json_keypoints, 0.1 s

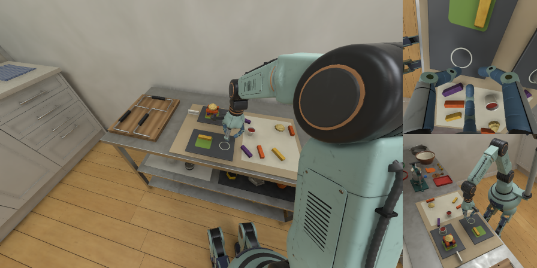R 471 -2 78, 0 0 -100, 78 -63 0, 37, tips 0 -27 147, 23 13 146, -23 13 146. Base. Camera 60 199 581, 66 -9 -75, -14 -99 0
{"arm": {"points": [470.5, -3.0, 197.7, 448.4, 15.6, 77.7, 492.9, -20.4, 77.6], "thumb": [0.0, -26.6, 146.9], "index": [22.9, 13.3, 146.2], "middle": [-23.2, 13.5, 146.5]}, "base": [0.0, 0.0, 0.000]}

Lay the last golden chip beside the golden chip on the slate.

{"arm": {"points": [450.5, -50.8, 197.7, 429.7, -30.2, 77.8, 469.2, -71.8, 77.6], "index": [23.0, 13.3, 146.1], "middle": [-23.9, 14.1, 146.4]}}
